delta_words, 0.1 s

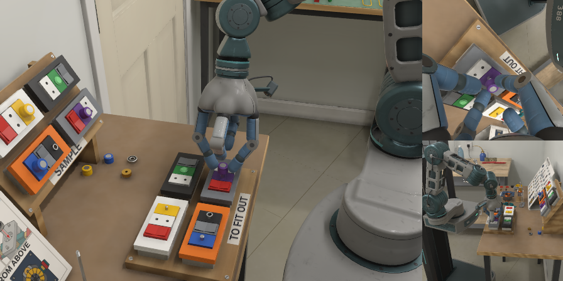R 24 519 660, -8 94 -33, -21 -34 -91, 48, tips 0 -33 129, 18 0 160, 0 34 127, -18 0 160. Base. Camera 1453, 0 58 81, 100 0 0

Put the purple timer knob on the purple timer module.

R down 3 open 1t500500500i497500499m500499500r503500499 B500500500
